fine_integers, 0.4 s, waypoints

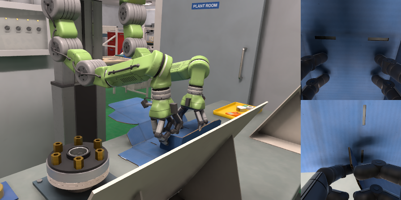R 583 -134 928, 14 8 -99, -1 100 8, 0, tips 0 -1 147, 18 11 108, -18 11 109, -18 -11 108. L 546 66 900, -1 -12 -99, 100 0 -1, 71, tips 18 43 147, 18 -44 146, -18 -43 147, -18 43 147. Base. Camera 999 -721 1269, -62 74 -27, 76 65 5
58313,-13371,92766,-51,29977,1274,0,-29,-60,14723,1842,1119,10800,-1842,1100,10860,-1842,-1146,10787,54611,6569,89950,21598,21652,-1385,7092,1834,4331,14650,1842,-4360,14629,-1842,-4274,14663,-1842,4266,14661,0,0,0

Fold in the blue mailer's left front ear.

58795,-7748,91387,-65,30060,1296,0,3,67,14690,1842,1161,10844,-1842,1105,10815,-1842,-1154,10780,54360,6607,88132,21456,21507,-1476,5584,1857,4632,14699,1842,-3456,14927,-1842,-4243,14663,-1842,4216,14661,-8,-1,-1
